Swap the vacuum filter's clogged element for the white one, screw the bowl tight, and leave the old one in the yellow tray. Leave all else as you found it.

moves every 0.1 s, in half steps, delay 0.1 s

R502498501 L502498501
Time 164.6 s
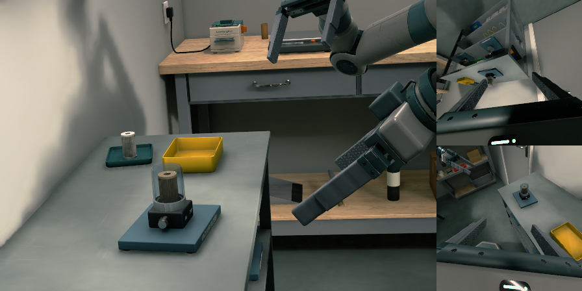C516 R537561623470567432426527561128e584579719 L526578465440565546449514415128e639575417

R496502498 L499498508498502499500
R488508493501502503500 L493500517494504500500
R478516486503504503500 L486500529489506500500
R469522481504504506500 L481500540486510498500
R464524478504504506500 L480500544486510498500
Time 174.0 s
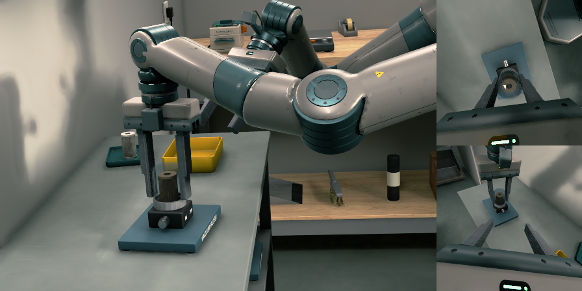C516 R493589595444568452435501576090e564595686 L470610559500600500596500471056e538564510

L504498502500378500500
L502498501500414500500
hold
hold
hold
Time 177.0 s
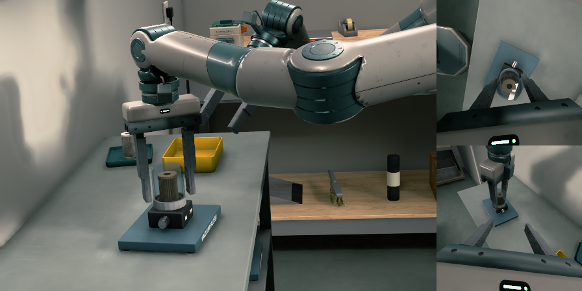C516 R493589595444568452435501576090e564595686 L470610559500600500403500478069e536550504

L503498499501632498500
L503498499500632500500
L503498499500606500500
L503498499500562500500
L503496499500524500500
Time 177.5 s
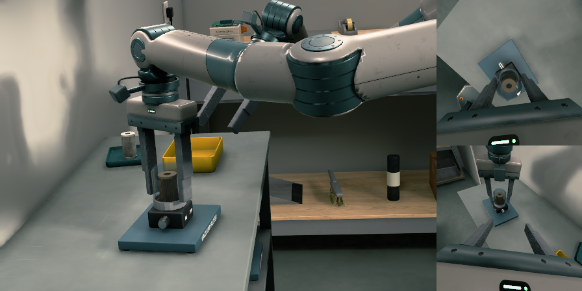C516 R493589595444568452435501576090e564596686 L470611559500600500428500569069e535548503

hold
L503498499500500500460
L503498497500500500460
L503498497500500500460
L503498499500500500490
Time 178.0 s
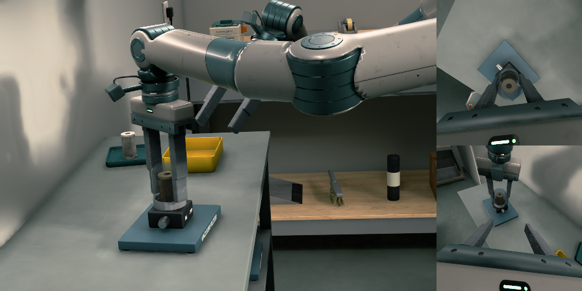C516 R493589595444568452435501576090e564595686 L470610559500600500436500577057e535548503

L503498499500476500490
L503498499500432500490
L503498499500394500500e502514512
L503498499500374500500
L503498499500370500500
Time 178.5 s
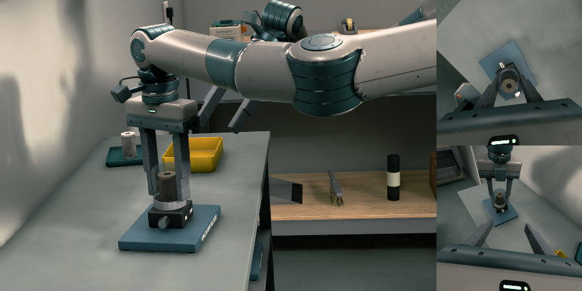C516 R493589595444568452435501576090e564595686 L470610559500600499414500551057e535549503

L503498499500368500500
L503498499500368500500
L503498499500368500500
L503498499500368500500
L503498499500368500500e504520512
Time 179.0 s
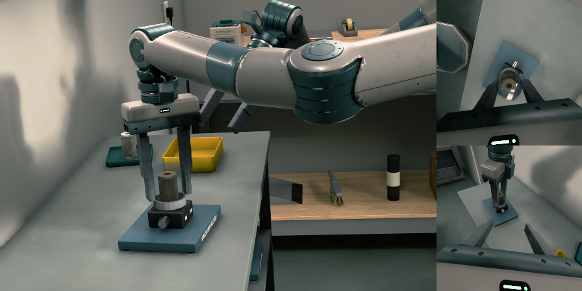C516 R493589595444568452435501576090e564595686 L470610559500600500411500454057e536551504

L503498499500368500500
L504498500500368500500
L504498500500368500500
L504498500500368500500
L504498500500368500500
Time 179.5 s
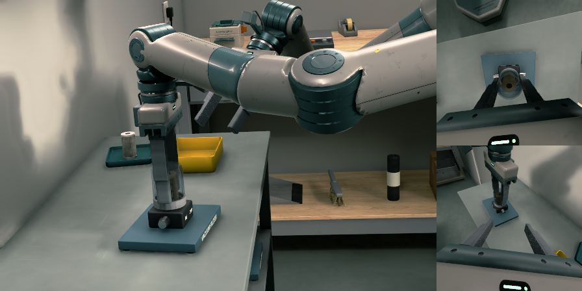C516 R493589595444568452435501576090e564595686 L470610559500600500494500400057e536555506

L504498500500370500500
L504498500500370500500
L504498500500368500500e504522517
L504498500500368500500
L504498500500368500500
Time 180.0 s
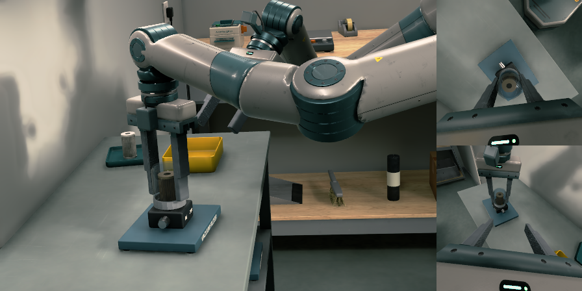C516 R493589595444568452435501576090e564595686 L470610559500600500582500442057e537558507

L504498502500368500500
L504498502500368500500
L504498502500394500500
L502498501500438500500
L502498501500476500500
